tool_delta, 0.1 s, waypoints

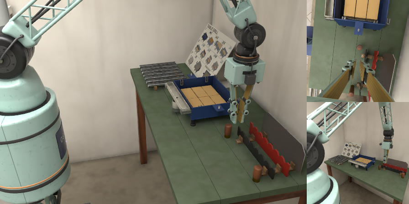R 315 651 1029, -1 100 1, 98 1 21, 17. Base. Camera 795, -1 49 87, 100 3 0

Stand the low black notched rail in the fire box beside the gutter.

R452525506499498498500 B500500500
